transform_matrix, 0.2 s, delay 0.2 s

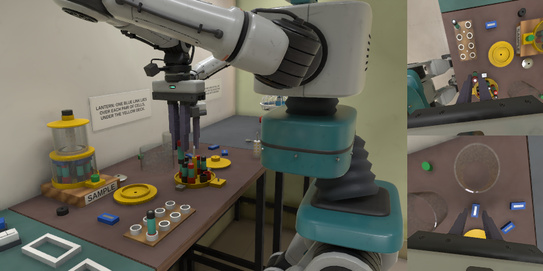R 502 -183 44, 0 -1 -100, -42 -91 0, 42. L 335 127 153, 0 1 -100, 100 -1 0, 16. Base. Camera -83 740 367, 48 -84 -25, -87 -49 -2
right matrix: 0.908 -0.420 0.001 0.502 -0.420 -0.908 -0.006 -0.183 0.004 0.005 -1.000 0.044; gripper: 0.042
left matrix: 0.006 1.000 -0.003 0.335 1.000 -0.006 0.007 0.127 0.007 -0.003 -1.000 0.153; gripper: 0.016
base: 0.000 0.000 0.000

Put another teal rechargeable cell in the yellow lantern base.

right matrix: 0.908 -0.420 0.002 0.502 -0.420 -0.908 -0.005 -0.183 0.003 0.003 -1.000 0.044
left matrix: 0.007 1.000 -0.001 0.336 1.000 -0.007 -0.002 0.030 -0.002 -0.001 -1.000 0.147; gripper: 0.013
